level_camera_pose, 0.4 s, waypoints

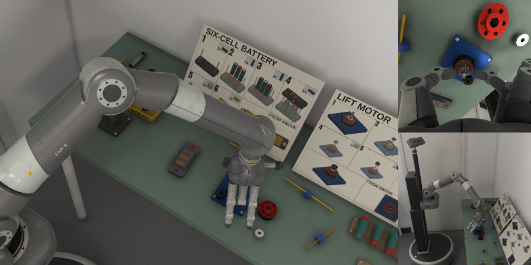R 230 1137 614, 0 100 0, -4 0 -100, 36, tips 0 -31 158, 30 123 158, 0 28 160, -30 120 161. Camera 1984, 8 81 58, 100 -10 0
R558784403500600500496500400036t500500500i500500500m500500500r500500500

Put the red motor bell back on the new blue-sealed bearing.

R561771401500600500505500400036i500502498r500502498
